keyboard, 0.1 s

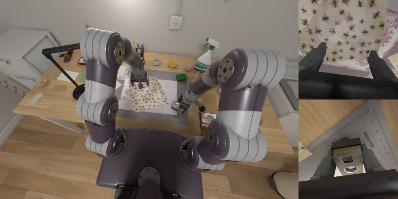R 210 641 301, -5 100 3, -54 0 -84, 56. L -62 599 467, 0 99 16, -100 -1 1, 94. Base. Camera 684, 0 87 50, 100 0 0

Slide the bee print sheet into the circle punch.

R> x10 L> d8 f2 s5 k1 e7
